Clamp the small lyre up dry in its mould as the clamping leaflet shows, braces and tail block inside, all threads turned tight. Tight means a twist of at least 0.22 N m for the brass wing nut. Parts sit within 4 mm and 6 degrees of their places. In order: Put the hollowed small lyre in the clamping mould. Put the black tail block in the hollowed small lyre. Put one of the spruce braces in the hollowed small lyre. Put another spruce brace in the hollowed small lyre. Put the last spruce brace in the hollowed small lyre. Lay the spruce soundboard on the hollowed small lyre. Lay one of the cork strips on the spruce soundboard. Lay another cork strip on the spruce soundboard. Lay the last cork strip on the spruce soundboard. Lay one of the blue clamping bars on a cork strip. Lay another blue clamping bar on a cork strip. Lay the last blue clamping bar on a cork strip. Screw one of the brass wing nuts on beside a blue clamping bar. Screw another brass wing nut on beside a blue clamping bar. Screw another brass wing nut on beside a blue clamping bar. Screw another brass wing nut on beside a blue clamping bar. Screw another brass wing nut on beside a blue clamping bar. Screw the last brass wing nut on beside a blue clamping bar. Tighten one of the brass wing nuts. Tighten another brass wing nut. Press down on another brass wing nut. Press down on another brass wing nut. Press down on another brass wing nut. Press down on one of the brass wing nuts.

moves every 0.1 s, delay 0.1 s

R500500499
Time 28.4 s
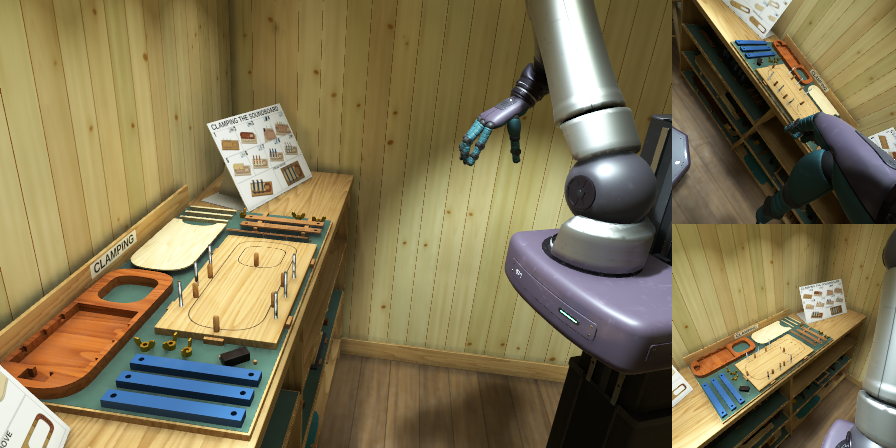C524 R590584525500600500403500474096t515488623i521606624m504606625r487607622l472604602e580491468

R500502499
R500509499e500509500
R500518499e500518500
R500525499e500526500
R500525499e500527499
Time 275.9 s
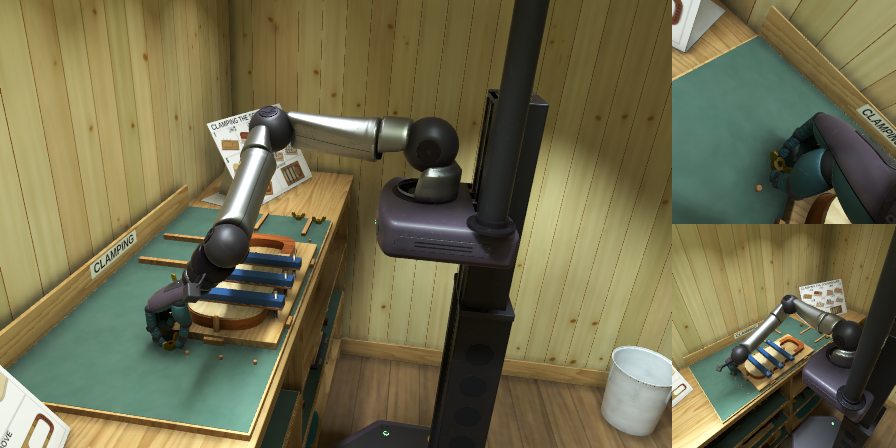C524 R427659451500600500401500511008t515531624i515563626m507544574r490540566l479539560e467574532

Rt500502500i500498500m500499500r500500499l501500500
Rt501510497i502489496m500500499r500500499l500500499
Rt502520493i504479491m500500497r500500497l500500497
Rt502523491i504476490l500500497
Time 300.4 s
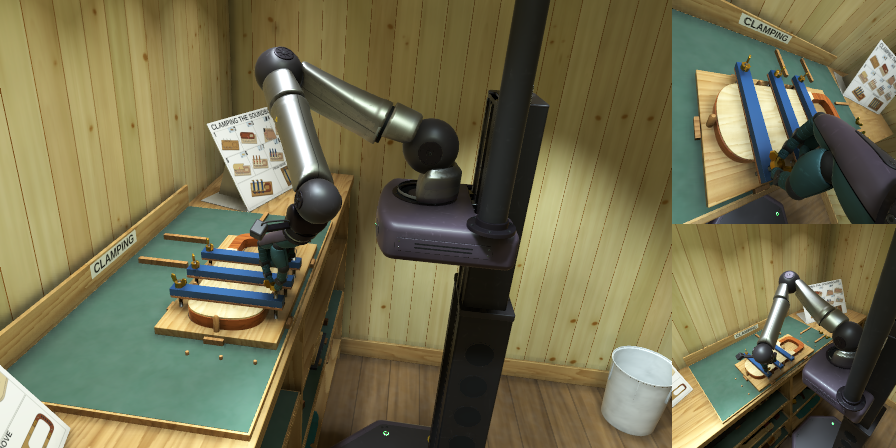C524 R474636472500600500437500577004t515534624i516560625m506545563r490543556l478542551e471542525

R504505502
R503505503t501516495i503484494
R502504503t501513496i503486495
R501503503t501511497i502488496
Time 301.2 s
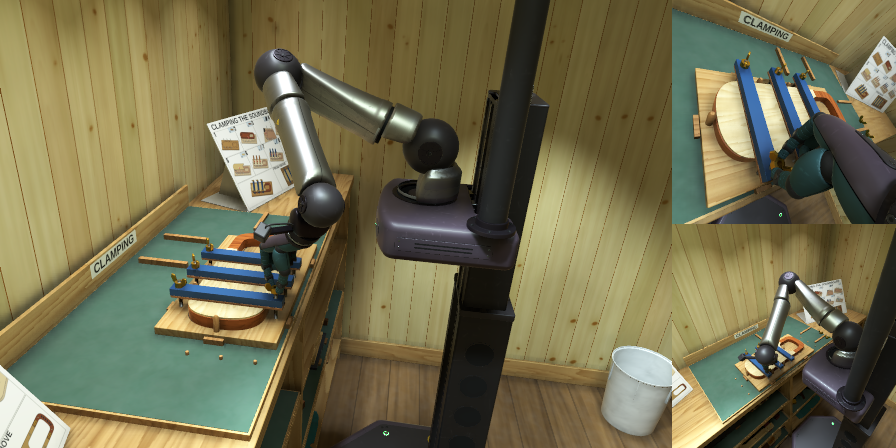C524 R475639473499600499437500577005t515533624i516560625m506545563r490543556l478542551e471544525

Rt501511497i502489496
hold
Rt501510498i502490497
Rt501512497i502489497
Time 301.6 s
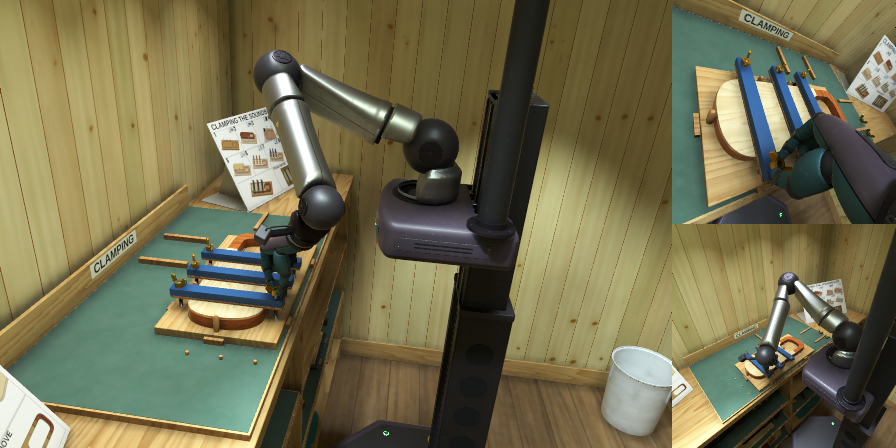C524 R475639472499600499437500577005t515533624i516560625m506545563r490543556l478542551e471544525

Rt501514496i502487496
R501500501t500511496i501489496
R501502501t500507498i501491498e498505503
R501504501t500505498i501494498m500500501
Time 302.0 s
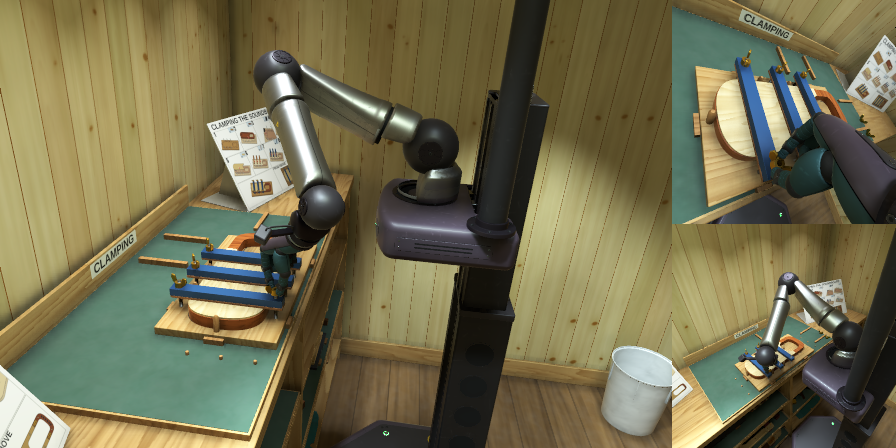C524 R475640472499600499437500577004t515534624i516561625m506545563r490543556l478542551e471544525

R500505501t500505499m500499502r500499501l501499501
R501504501t500503499i500497499m500500501r500500501l500500501
R502502500t500501500i499500500m500500499r500500499l500501500
R503501499t500499500i499502500r500501499l500501499
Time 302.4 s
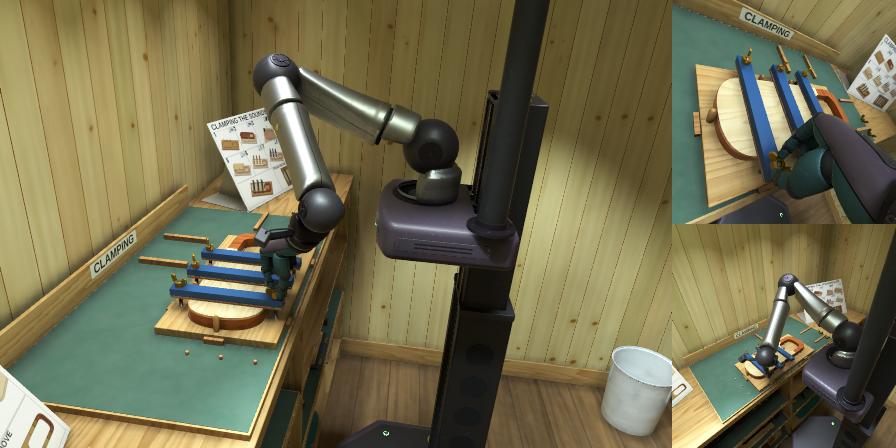C524 R475641472499600499437500577006t515532624i516561625m506545564r490542557l478542552e470546525

R503500498t501497500i500504500
R509498500500497500500t500491500i500509500m500500502r500499502l500499501
R520493505500490500500t500485500i500517500m500500504r500500504l501498504
R530491505500483500500i500513500m500500506r500499503l500498503
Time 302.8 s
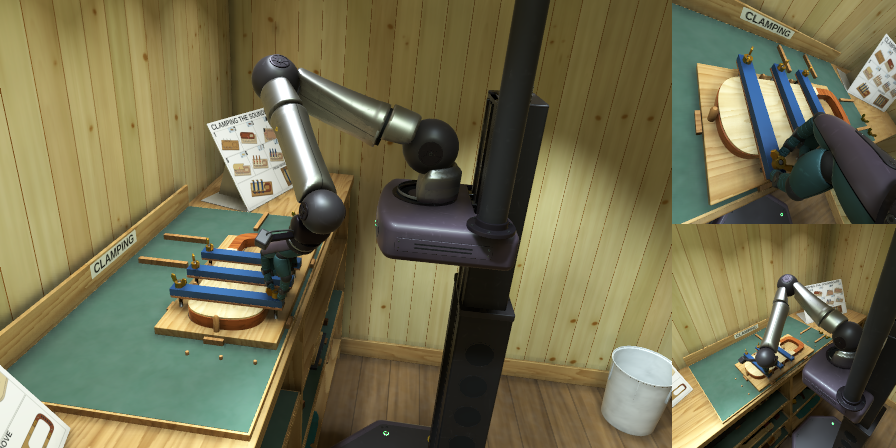C524 R476641472499600499436500577015t515527624i515568626m507545564r490542557l478542552e470545524

R534492499500479500500i500506500m500500506r500498506l501498505e502493492
R529495489501477500500m500500506l500500503e499497483
R519498479501476500500m500499505r500500504l500501503e498500480
R505499476501477499500r500500502l500500502
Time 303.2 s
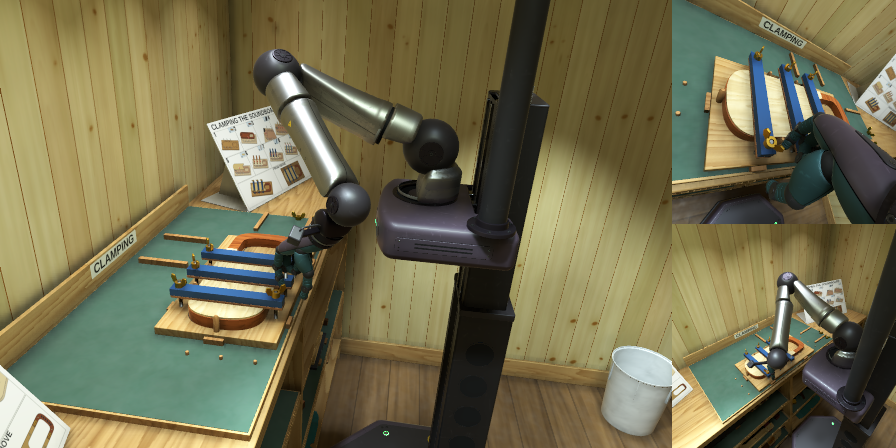C524 R485639471499600499420500561031t515516624i515580626m507545571r490540563l478540557e470543520

R491500478501478499500i500496500m500499502r500500502
R479499486500482500500
R472500498i501496500r500500501l501500501
R472500512r500500501l501500501e507493531
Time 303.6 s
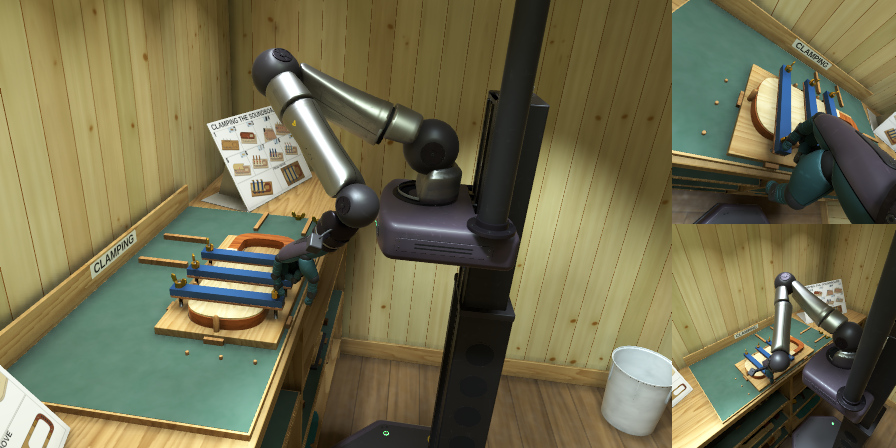C524 R482639464500600500409500541028t515516624i514575626m507543574r490540565l478540559e471541521

R480500524500498500500i501502500e508493536
R492500530i501504500
R507500531i500505500
R521500524i499505500
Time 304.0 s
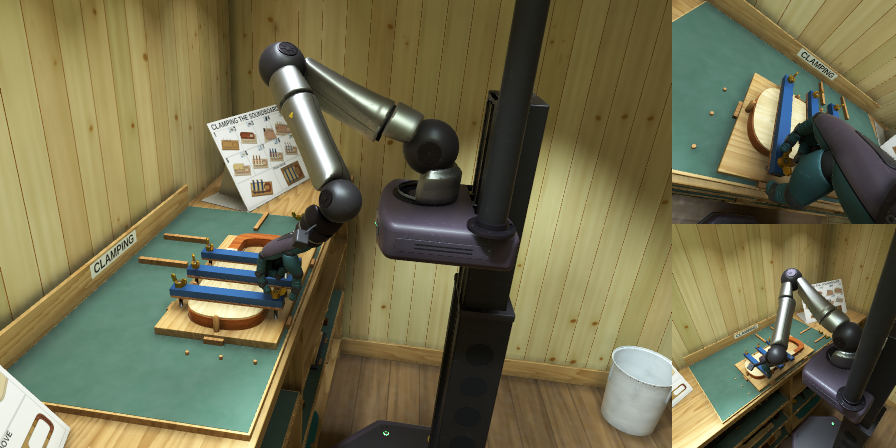C524 R476639471500600500408500538027t515516624i516574625m507543574r490540566l479540559e474539531

R530500513i499504500
R531500499
R527500484e489512469
R516500475i499497500
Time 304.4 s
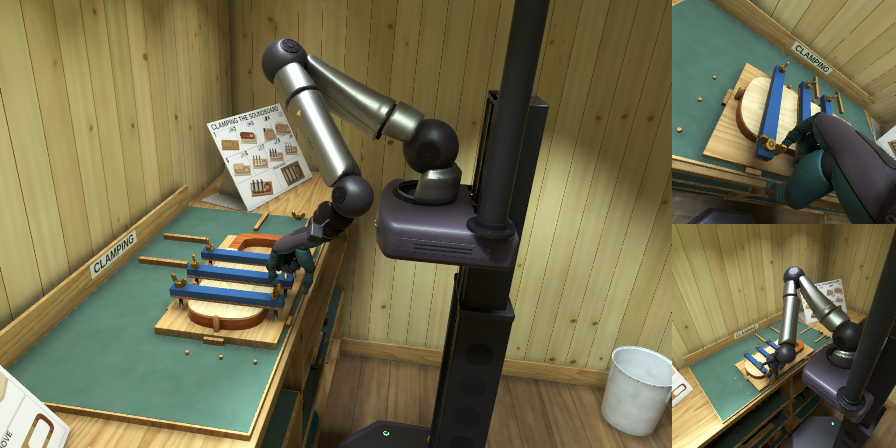C524 R484639474500600500408500538031t515516624i515582625m507543574r490540566l479540559e473540527

R502500470
R489499473i500494500
R477499482i501494500
R471499494i502494500e502498515
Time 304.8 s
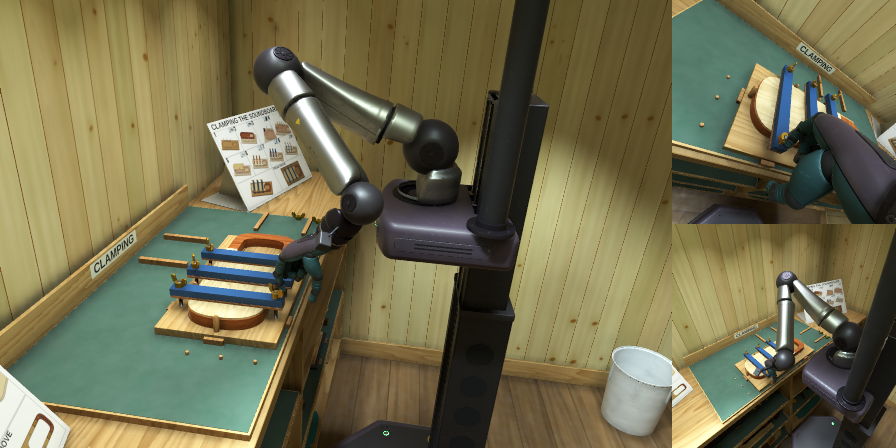C524 R485639466500600501408500539031t515516624i513581625m507543574r490540566l479540559e471542520

R471500507i502495500
R479500521
R492500530i501503500
R506500531i500504500
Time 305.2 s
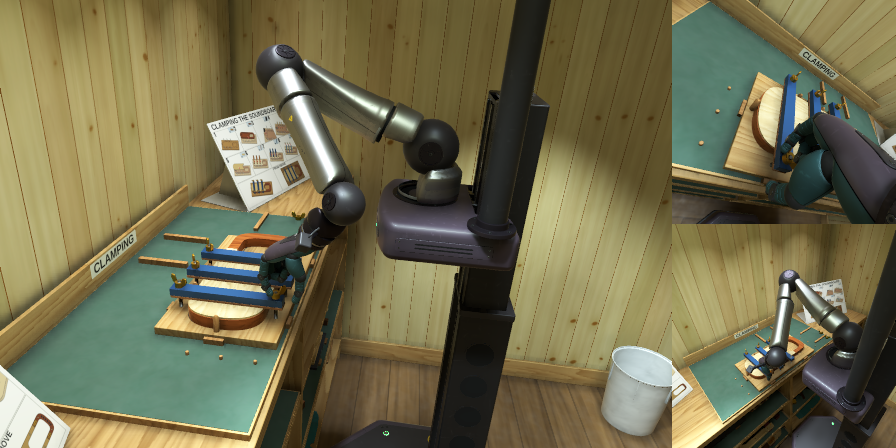C524 R477639468500600500408500539027t515516624i516572625m507543574r490540566l479540559e473540528

R520500525i500505500
R529499514i499505500e498503498
R532499499
R527500485i499500500
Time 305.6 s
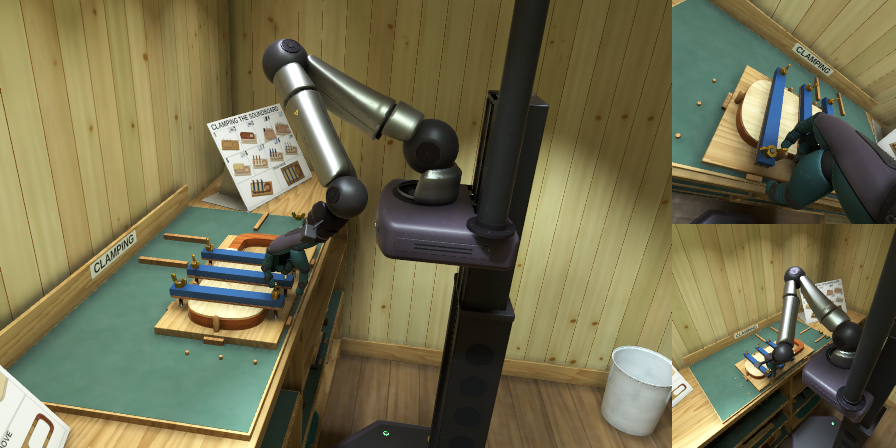C524 R482639475500600500408500538030t515516624i516580625m507543574r490540566l479540559e473540530

R516500474
R502500470i499496500
R488500473i500495500
R477500482i501494500e499502500
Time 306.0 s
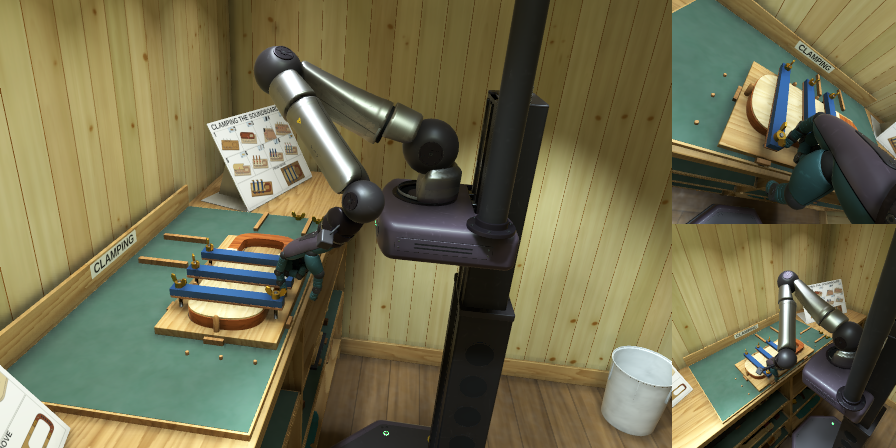C524 R486640468500600500408499539031t515516624i513581625m507543574r490540566l479540559e471542520

R471500495i502495500e502499516
R472500509
R481500522i501501501
R494499528i501504501
